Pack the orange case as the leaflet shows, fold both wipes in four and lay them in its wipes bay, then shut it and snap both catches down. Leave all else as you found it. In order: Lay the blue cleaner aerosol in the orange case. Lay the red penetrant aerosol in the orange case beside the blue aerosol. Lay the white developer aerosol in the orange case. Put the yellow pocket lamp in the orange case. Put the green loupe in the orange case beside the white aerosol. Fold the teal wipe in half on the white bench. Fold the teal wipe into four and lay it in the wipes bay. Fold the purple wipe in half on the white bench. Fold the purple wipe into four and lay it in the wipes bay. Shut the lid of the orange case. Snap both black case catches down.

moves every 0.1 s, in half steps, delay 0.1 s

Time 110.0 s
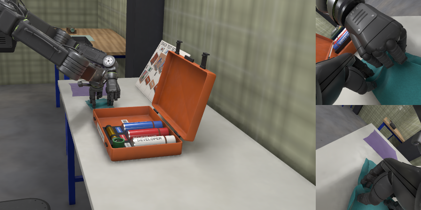C519 R429648675500600502475498597016t512510604i519539604m505539605r492534555l482533550e425579584 L448648680500600498476502597004t513475605i521458605m505457605r492466556l482467550e379582726

Rt503528493i497491495m498490494l501500498 Lt500495499i498502499m500502499
Rt502521494m499491496r500500498l501501498 Lt501485496i497506498m499506497r500500498l500500499
Ri497495497r500500498 Lt502477491i495510496m499509494l500500498
Rt502522493r500500498l500500498 Lt502474489i495512494m499511493r500500497
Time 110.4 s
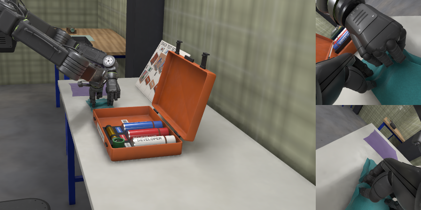C519 R429648675500600502475498597000t512522603i519535603m505535603r492534552l483533547e425579584 L448648680500600498476502597001t513473605i520460605m505459605r492466555l482467549e379582726

Rr500500498l500500498 Li496513494l501500498
R499502498t502523493r500500498 L500502500r500500498l501500498
Rr500500498l500500498 Lr500500498
Rr500500498 L497502500m500511494r500500498l500500498
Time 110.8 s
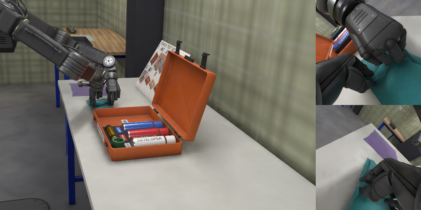C519 R429648675500600502475498597000t513523604i519535603m505535604r492534550l482534545e425579584 L448648680500600498476502597000t513472604i521461605m504460605r492466552l483467547e379582726

R497502500t502523492r500501498l500501498 Lr500500498l500500498
Lr500500498
Lt502474489m499511493r500500498l500500498
Rr499501499l500501499 Lr500499498
R496494498 L497494500l500499499
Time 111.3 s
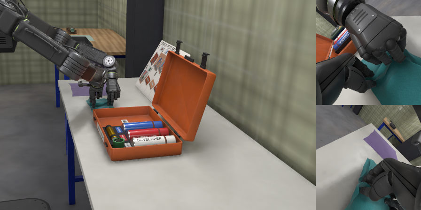C519 R429648675500600502475498597000t513523604i520536603m505536604r492535548l482535543e425579584 L448648680500600498476502597000t513472605i521461605m505461605r492467549l482467544e379582726

R496480498 L497480500r500499499
R499466498r500501500 L497466500r500499499
R499460498e513478494 L497460500l500499499
R497466500 L497466500
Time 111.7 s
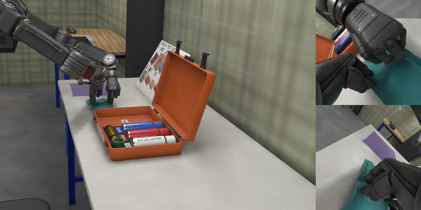C519 R429644675500600502475498597000t513523604i520536603m505536604r492536547l482535542e426577582 L448644680500600498476502597000t513472605i521461605m505461605r492465548l482466543e378581728

Lr500499499
L497490500
hold
hold
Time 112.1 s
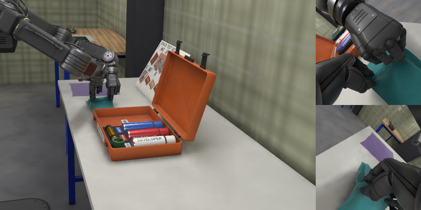C519 R429642675500600502475498597000t513523604i520536603m505536604r492536547l482535542e427576582 L448642680500600498476502597000t513472605i521461605m505461605r492464547l482465542e378580729

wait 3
R497498500
hold
hold
R497476500 L499476498
R497454500 L499452498
R497428500 L498428501
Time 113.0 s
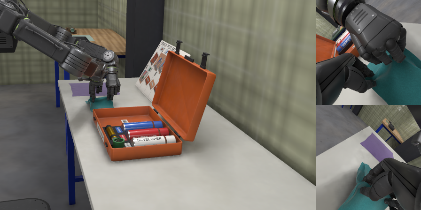C519 R428641675499600502475498597000t513523604i520536603m505536604r492536547l482535542e427575582 L448641680500600498476502597000t513472605i521461605m505461605r492464547l482465542e378580730

R497416500 L497416500
R497408500 L497408500e506458525
R497406500 L497406500
R497404500 L497404500
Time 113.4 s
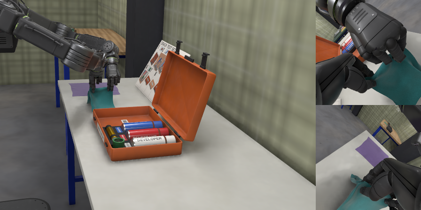C519 R428626675500600502475498597000t513523604i520536603m505536604r492536547l482535542e430568579 L448626680501600498476502597000t513472605i521461605m505461605r492464547l482465542e378573735

R497406500 L499404498
R497410500e515454494 L499408498
R499416498e514456495 L497418500
R499428498e512462499 L497430500
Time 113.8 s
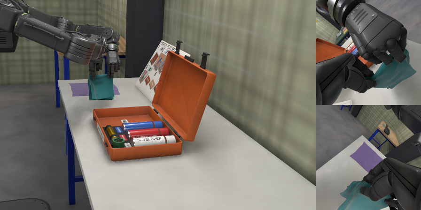C519 R428612675500600502475498597000t513523604i520536603m505536604r492536547l482535542e432562578 L448612680501600498476502597000t513472605i521461605m505461605r492464547l482465542e379568738

R497442500 L497442500
R497464500 L497462500
R497480500
hold
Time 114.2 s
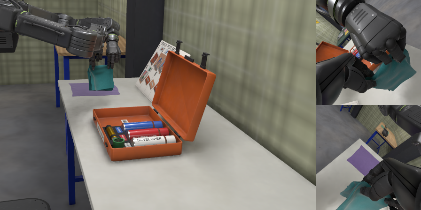C519 R428602675500600502475498597000t513523604i520536603m505536604r492536547l482535542e434557578 L448602680501600498476502597000t513472605i521461605m505461605r492464547l482465542e380564739

L499498498
hold
hold
hold
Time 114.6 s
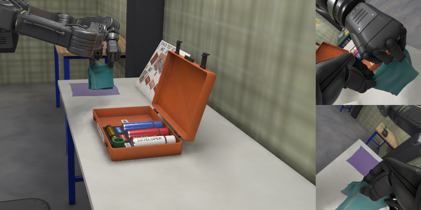C519 R428601675499600502475498597000t513523604i520536603m505536604r492536547l482535542e434556578 L448601680500600498476502597000t513472605i521461605m505461605r492464547l482465542e380563739

hold
hold
hold
hold
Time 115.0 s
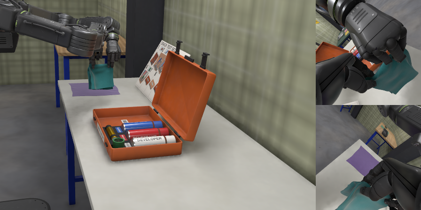C519 R428601675499600502475498597000t513523604i520536603m505536604r492536547l482535542e434556578 L448601680500600498476502597000t513472605i521461605m505461605r492464547l482465542e380563739

hold
hold
hold
hold
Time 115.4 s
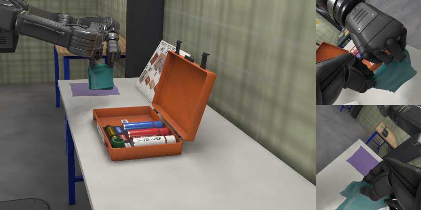C519 R428601675499600502475498597000t513523604i520536603m505536604r492536547l482535542e434556578 L448601680500600498476502597000t513472605i521461605m505461605r492464547l482465542e380563739

hold
B503496500
B508485500
B516472500
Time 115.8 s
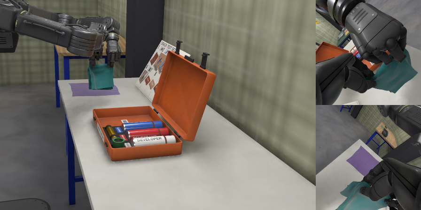C519 R429601675500600502475498597000t513523604i520536603m505536604r492536547l482535542e434556578 L449601680500600498476502597000t513472605i521461605m505461605r492464547l482465542e381563739

B522461500
B527454500
B529450500
B529450500
